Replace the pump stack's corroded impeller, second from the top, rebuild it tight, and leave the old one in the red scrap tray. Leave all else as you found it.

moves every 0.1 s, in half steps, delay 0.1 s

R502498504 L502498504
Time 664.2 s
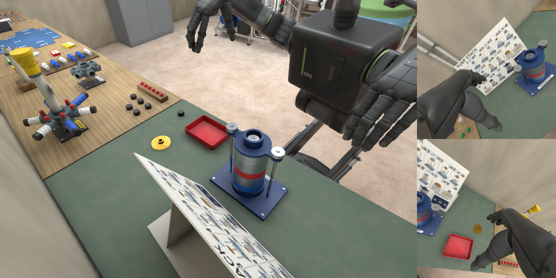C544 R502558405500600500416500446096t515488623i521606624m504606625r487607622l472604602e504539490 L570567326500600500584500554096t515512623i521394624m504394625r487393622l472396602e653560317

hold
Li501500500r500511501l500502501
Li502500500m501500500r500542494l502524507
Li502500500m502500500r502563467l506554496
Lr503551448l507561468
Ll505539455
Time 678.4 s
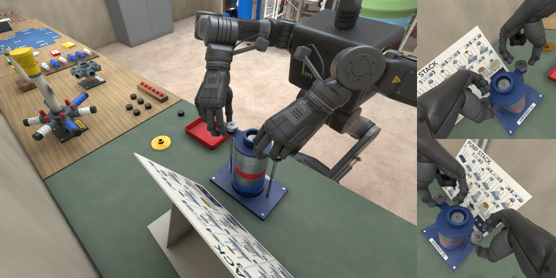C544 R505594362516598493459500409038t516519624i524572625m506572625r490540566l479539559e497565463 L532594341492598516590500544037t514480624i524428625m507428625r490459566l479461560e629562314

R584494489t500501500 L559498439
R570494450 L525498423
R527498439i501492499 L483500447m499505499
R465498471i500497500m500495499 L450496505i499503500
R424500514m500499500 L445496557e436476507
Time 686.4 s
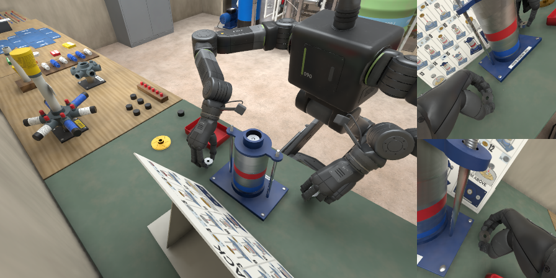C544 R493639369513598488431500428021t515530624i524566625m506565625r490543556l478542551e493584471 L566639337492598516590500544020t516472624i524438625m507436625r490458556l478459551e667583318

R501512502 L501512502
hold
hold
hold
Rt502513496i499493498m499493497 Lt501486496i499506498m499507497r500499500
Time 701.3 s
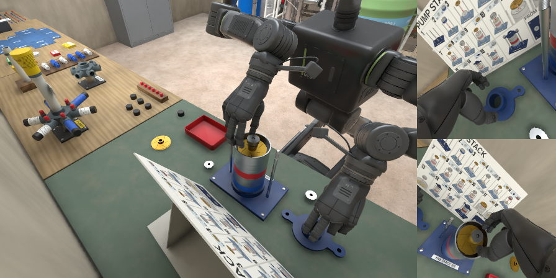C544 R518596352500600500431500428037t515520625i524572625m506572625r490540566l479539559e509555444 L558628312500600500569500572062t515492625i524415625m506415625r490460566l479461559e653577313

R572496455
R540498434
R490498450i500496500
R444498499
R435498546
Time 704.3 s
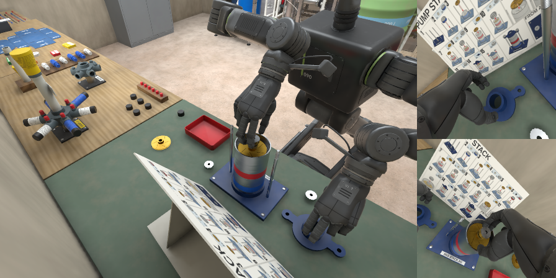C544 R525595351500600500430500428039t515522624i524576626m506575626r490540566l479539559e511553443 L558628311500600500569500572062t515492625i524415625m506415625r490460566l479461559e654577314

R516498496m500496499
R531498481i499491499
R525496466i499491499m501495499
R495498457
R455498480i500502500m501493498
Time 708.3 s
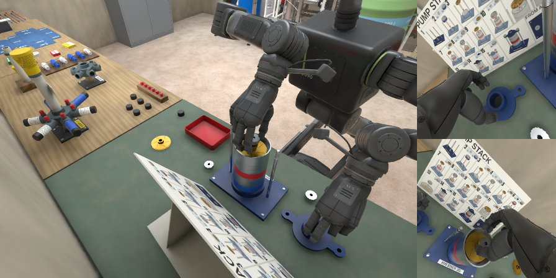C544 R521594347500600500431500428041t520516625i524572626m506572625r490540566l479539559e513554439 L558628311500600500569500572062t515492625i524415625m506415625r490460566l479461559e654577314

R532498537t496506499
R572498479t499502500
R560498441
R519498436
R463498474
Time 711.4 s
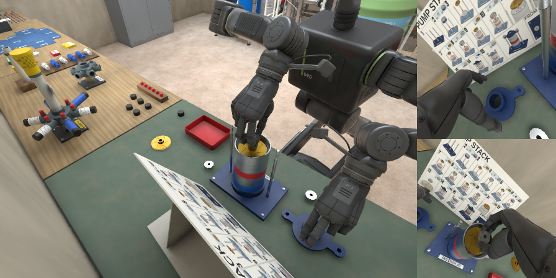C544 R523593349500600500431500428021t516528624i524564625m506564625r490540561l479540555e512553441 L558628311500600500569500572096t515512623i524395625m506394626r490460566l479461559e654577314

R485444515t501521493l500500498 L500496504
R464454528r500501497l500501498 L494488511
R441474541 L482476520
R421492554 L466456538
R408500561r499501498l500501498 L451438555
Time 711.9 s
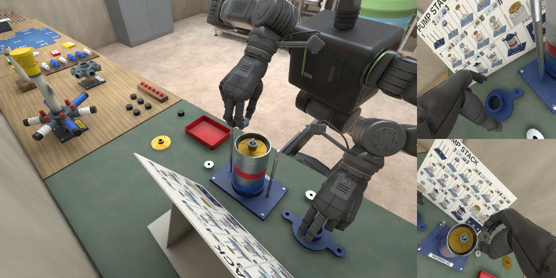C544 R515584354500600500431500428021t515528624i524564625m505564625r490541558l479540553e510550446 L556626313500600500569500572096t515512623i524395625m506394626r490460566l479461559e652576313

R405510563 L443424567e420452496
R406522562 L438418571e415444502
R418546557r500502499 L438416571e411438510
R428566551 L438416571
R441586541 L437416569
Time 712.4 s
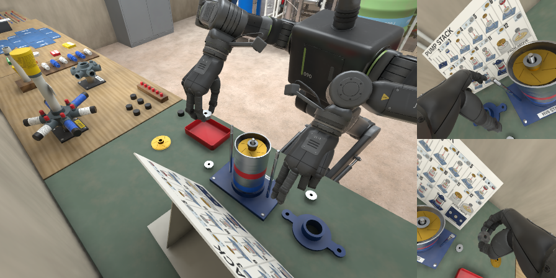C544 R492590368500600500431500428021t515528624i524564625m505564625r490542556l478541551e500555462 L542608329500600500569500572096t515512623i524395625m506394626r490460566l479461559e633565313

R453592532 L437418569
R459600527 L439420568
R463602526 L443426567
R466600527 L454458556e438464534
R467596524 L464496543
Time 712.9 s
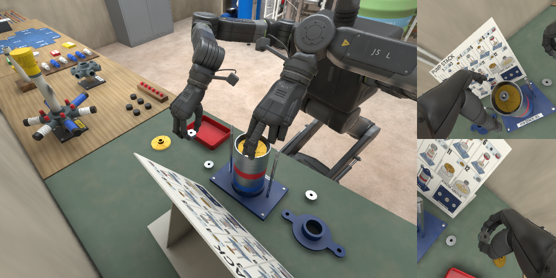C544 R481615375500600500431500428021t515528624i524564625m505564625r490543556l478541551e494568472 L526589345500600500569500572096t515512623i524395625m506394626r490460566l479461559e613552320

R473590520 L481542523
R482586514 L493568509
R490578508 L502566499
R495562504 L504544498
R499542503 L503520501
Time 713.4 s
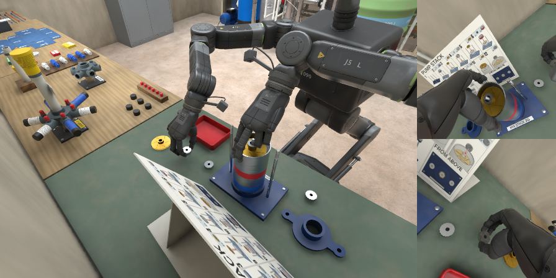C544 R475636379500600500431500428021t515528624i524564625m505564625r490543556l478541551e492580476 L523600349500600500569500572096t515512623i524395625m506394626r490460566l479461559e606554322

R501526502
hold
R503502501
hold
hold
Rt500521493
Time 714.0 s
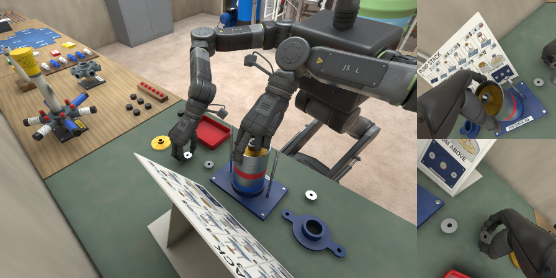C544 R475641379500600500431500428021t515528624i524564625m505564625r490543556l478541551e492583476 L523602349500600500569500572096t515512623i524395625m506394626r490460566l479461559e606555321

L503498501
R502498499
hold
L503498501
hold
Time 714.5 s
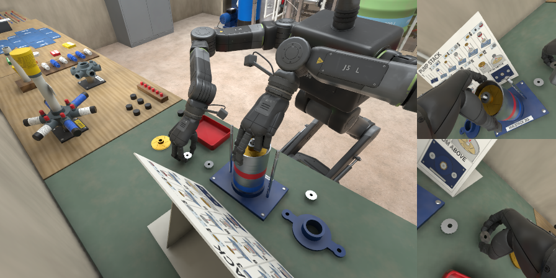C544 R475641379500600500431500428021t514528624i524564625m505565625r490543556l478541551e492583476 L523602349500600500569500572096t515512623i524395625m506394626r490460566l479461559e606555321

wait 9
Rt502517495i499492498m500490496 Lt500493502i500503501m500502500
Rt501507499i500497500m500496499 Lt500490502i500506501m500505500
Rt500499500i500501500m500501500 Li500505501
Lt501499500i500498499m500504499
Rt500499500i500502500m500502500 Lm500504500
Rt500499500i500502500m500502500 Lm500505500
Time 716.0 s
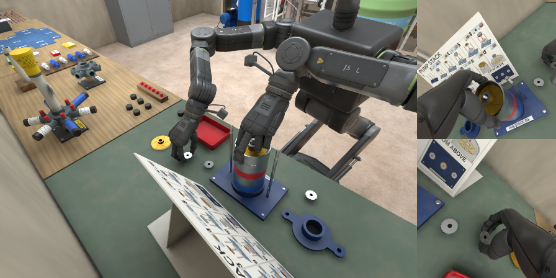C544 R475641379500600500431500428024t514526624i524565625m505566626r490543556l478541551e492583476 L523602349499600500569501572092t515506624i524399626m506399625r490460566l479461559e606555321

Rt500496500i500506500m500506500r500499501l500500501 Lm500506500
Rt500496500r500498504l500499503 Lm500505500
Rt501497500l501497504 Lt500499500m500505500
Rm501501500r500499506l501498505 Lt500493501i499500500m500502500
Rl500499503 Lt500481502i499506501m500507500r500500498l500499498
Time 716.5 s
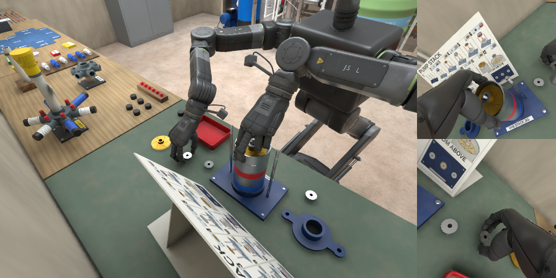C544 R475642379500600500431500428034t514522624i524571625m506572626r490541559l478540553e492583476 L523602349500600500569501572090t515507624i524399626m506405625r490460566l479461559e606555321

Rr500500502l500500502 Lt501470502i499511503m500513500r500500497l501500497
Rr500500502l500500502 Lt501468501i499513503m500515499l501499497
Rr500500502 L502494499t501468500i499513502m500516498r500500497l501499498
Rl501500502 L500490500r500500497l500500498
Rr500500502l501500502 L500478500m500517499l500500498
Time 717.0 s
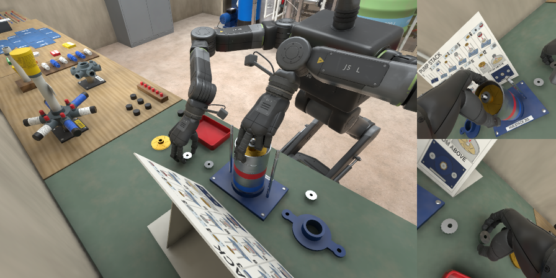C544 R475641379500600500431500428035t515522624i524571625m506572626r490541564l478539558e492583476 L523602349500600500570501572085t515503625i524402627m506405625r490459563l479460556e606555321

R503496501 L501464502t500470500i499510502r500500497l500500498e501480508
R503484501r500499501 L503448503
R503468501 L502436504m500519498r500499497l500499498
R504444500 L503430503
R511426495 L504430500
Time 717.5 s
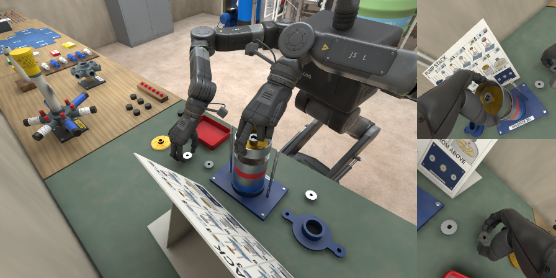C544 R475639379500600500431500428035t515522624i524571625m506572626r490540566l479539560e492582476 L523593349500600500569500572084t515502625i524401626m505404625r490459559l479460553e607551322

R523414488 L517440495500502500500t500471500r499499498l500499499
R537412479 L534450488500506500500
R549412471 L553468481500508500500e552500483
R559410465 L560482478500508500500e560508478
R564406461 L564494476500510500500e565510480
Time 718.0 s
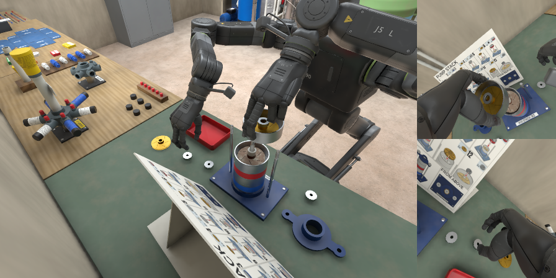C544 R481620375500600500431500428035t515522624i524571625m506572626r490540566l479539560e493573473 L528581347500600500572500570084t515502625i524401627m505404625r490458556l478458551e613548322

R566406460 L563494479500510500500e565516480
R564408461 L563494479500510500500
R566406460 L561492480500510500500
R570412459 L563492479500510500500
R577422456 L563492479499510498500
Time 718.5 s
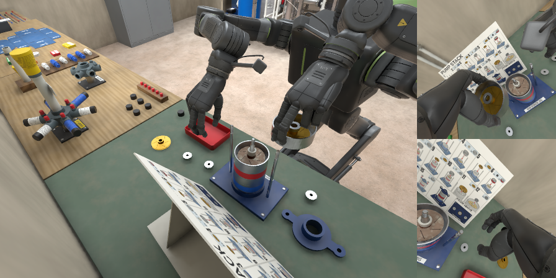C544 R497598365500600500431500428035t515522624i524571625m506572626r490540566l479539560e499560461 L544580341499600500577500564084t515502625i524401627m505404625r490458556l478458551e629552317

R584440451 L563494479499508498500
R590456446 L561494480500510500500
R584482451 L563492479500510500500
R570502459 L563492479500510500500
R542534476 L559496480499508498500
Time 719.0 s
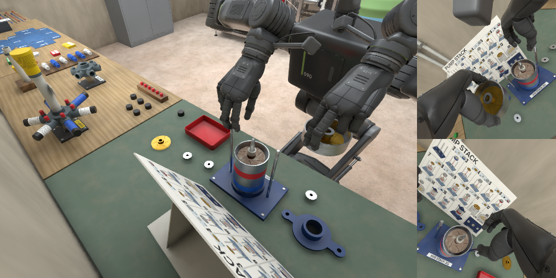C544 R517585352500600500431500428035t515522624i524571625m506572626r490540566l479539560e510551445 L559580335499600500582500557084t515502625i524401627m505404625r490458556l478458551e645560315

R520560492 L554502484499508498500
R504580500 L540512488500506500500
R499580503 L526520494500504500500t499471500m501519499r500499499l500500499
R501566502 L512520497
R502544504 L505514502
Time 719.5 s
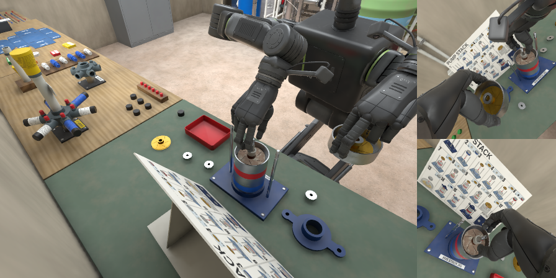C544 R523599348500600500431500428035t515522624i524571625m506572626r490540566l479539560e511557441 L570582330500600500585500552084t515502625i524401627m505404625r490458556l478458551e658568316

R502520504
L502498504
hold
hold
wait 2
R500498504 L500496504
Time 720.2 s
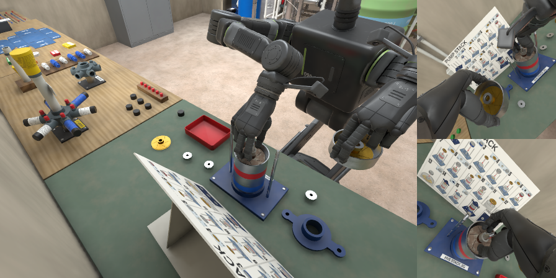C544 R523605348500600500431500428035t515522624i524571625m506572626r490540566l479539560e510560441 L571584330500600500585500552084t514502625i524402627m506404626r490457556l478458550e659569316

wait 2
R499496503 L500494504
hold
Lt501471500m501519498
Rt500505500i500495500m500494500
hold
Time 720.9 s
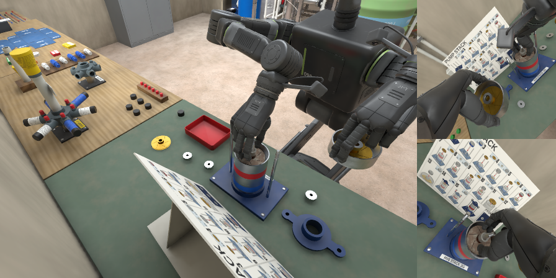C544 R523605349500600500431500428035t515522624i524571625m506572626r490540566l479539560e509560441 L571584330500600500585500552084t514502625i524402627m506404626r490457556l478458550e658569316

Ri500495500m500494500
Rt500504500i500495500m500494500
Rt500504500i500495500m500494500
Rt500504500i500495500m500494500
Rt500504500i500495500m500494500 Lt502471500i498511502
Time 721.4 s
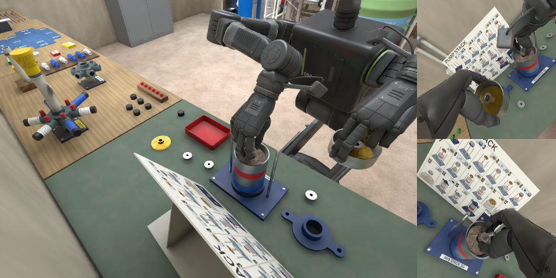C544 R523605349500600500431500428018t515529624i524563625m506562626r490540566l479539560e509560441 L571584330500600500585500552084t514502625i524402627m506404626r490457556l478458550e658569316

Rt500499500i500495500m500497500
Rt500502500i500499500m500498499
Rt501508498i499497499m500496498r500500499l500500499
Rt501515496i499496498m499494497r500500497l500500497
Rt501516495i499494497m499493496l501500497
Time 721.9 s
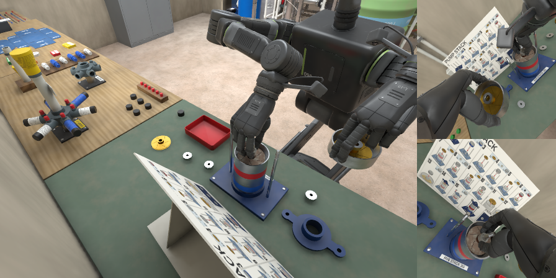C544 R523605349500600500431500428015t515530625i524560626m507559626r490540565l479539559e509560441 L571584330500600500585500552084t515502625i524402627m506404626r490457556l478458550e658569316

R502492504i499493497m499492496r500500497
R502480504i498492498m500492497r500500497l501501497
R499460503
R501442502r500500497l500500498
R502430504r500500497l500500498
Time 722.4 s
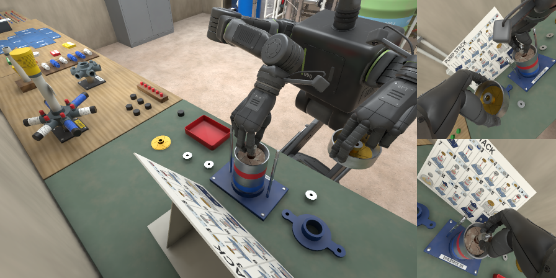C544 R523601349500600500431500428013t515532624i524560626m506559626r490540561l479540555e510558441 L571584330500600500585500552084t515502625i524402627m506404626r490457556l478458550e658569316

R502424504
R499430513
R498444533500502500500r500501498l500501498
R496468560500506500500
R494496587500508500500
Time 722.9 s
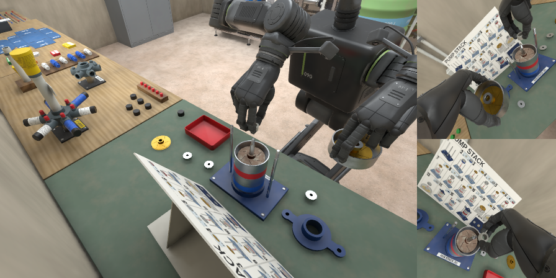C544 R523585352500600500430500428013t515531624i524560626m506559626r491540557l479540552e512551443 L571584330500600500585500552084t515502625i524402627m506404626r490457556l478458550e658569316

R491522601500508500500r499502499l500501499
R491550601500508500500
R492574587500508500500 L501496502
R495592571502510499500
R497600557502508499500
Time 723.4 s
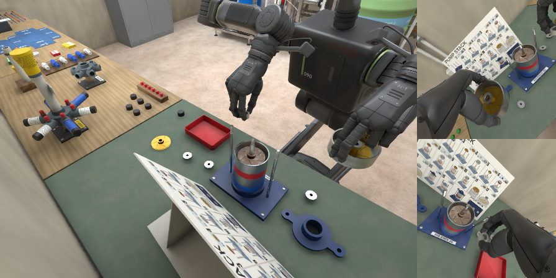C544 R521596374499600499425499434013t515531624i524560626m506559626r490542556l478541551e502552460 L571584330500600500585500552084t515502625i524402627m506404626r490457556l478458550e658569316

R497604551500508500500
R497606551500508500500
R496604549500508500500e481544523
R498598544502508499500
R499588535
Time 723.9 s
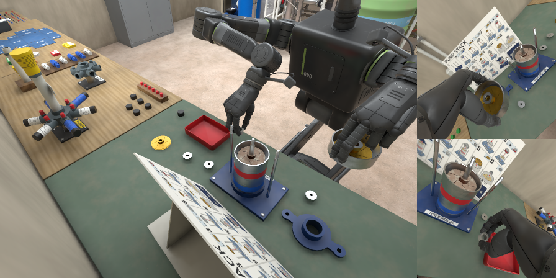C544 R520622386500600500421500439013t515531624i524560626m506558626r490542556l478541551e496564467 L571584330500600500585500552084t515502625i524402627m506404626r490457556l478458550e659569316

R500582526500504500500
R498572516
R500558511500502500500
R500538504
R501520502t499514496i499492497r500501500
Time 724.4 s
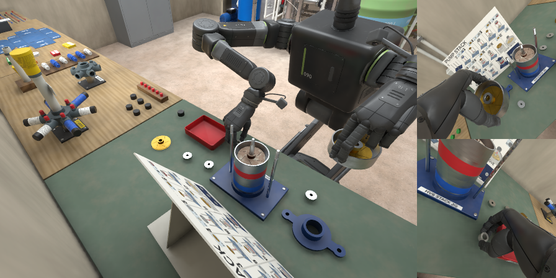C544 R519640390500600500419500441013t515531624i524560626m506558626r490542556l478541551e494574468 L571584330500600500585500552084t515502625i524402627m506404626r490457556l478458550e659569316

R501508502
hold
hold
hold
Rt501512497i499495498m500494497
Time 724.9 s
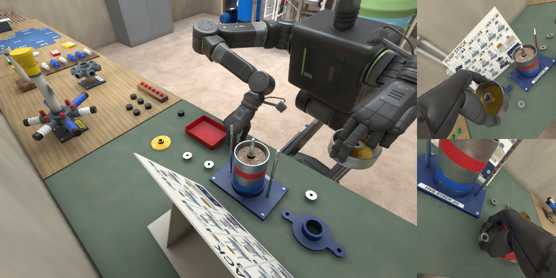C544 R519642390500600500419500441013t514531624i524559625m506559626r490543556l478541551e494576468 L571584330500600500585500552084t515502625i524402627m506404626r490457556l478458550e659569316

R501496502t501504499i499498499m500498499
Rt500499500i500501500m500501500
Rt500499500i500501500m500501500
Rt500499500i500502500m500502500
R499496503t500498500i500502500m500502500
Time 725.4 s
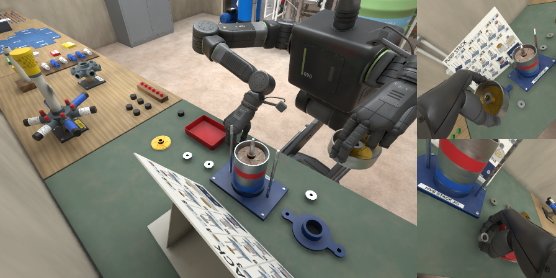C544 R519642390500600500419500441016t514529624i524561625m506560626r490543556l478541551e494576468 L571584330500600500585500552084t515502625i524402627m506404626r490457556l478458550e659569316

R501486502t500495500i500506500m500506500r500499501l500500501
R501472502t501494500i500507500m500508500r500498503l500499503
R503448501t501497500r500499503l501497504
R501428497t501500500m500503500r500499506l501498505
R502416488498498501500i499500500r500499505
